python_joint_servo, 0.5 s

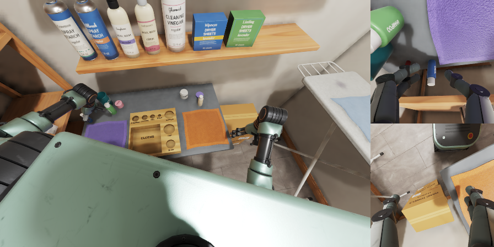R joints 6 0 109 0 -115 -90, 432 -237 92, 0 0 -100, 0 100 0, 126, tips 0 -75 146, 12 74 147, -12 74 147. L joints -18 66 92 36 -80 18, 339 667 92, -8 49 -87, -99 -15 0, 48, tips 0 33 145, 12 -32 146, -12 -32 146. Torso joints 706. Base. Camera 114 19 728, 44 12 -89, 26 -97 0
right.servo_j([0.102, 0.000, 1.908, 0.000, -2.010, -1.571])
right.gripper.move(0.126)
right.move_thumb(0.000, -0.075, 0.146)
right.move_index(0.012, 0.074, 0.147)
right.move_middle(-0.012, 0.074, 0.147)
left.servo_j([-0.321, 1.159, 1.601, 0.629, -1.394, 0.312])
left.gripper.move(0.048)
left.move_thumb(0.000, 0.033, 0.145)
left.move_index(0.012, -0.032, 0.146)
left.move_middle(-0.012, -0.032, 0.146)
torso.move(0.706)
base.move(0.000, 0.000, 0.000)

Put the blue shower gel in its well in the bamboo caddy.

right.servo_j([0.102, -0.001, 1.907, -0.002, -2.010, -1.571])
left.servo_j([-0.301, 1.131, 1.517, 0.610, -1.341, 0.253])
left.gripper.move(0.038)
left.move_thumb(0.000, 0.028, 0.145)
left.move_index(0.012, -0.027, 0.146)
left.move_middle(-0.012, -0.027, 0.146)
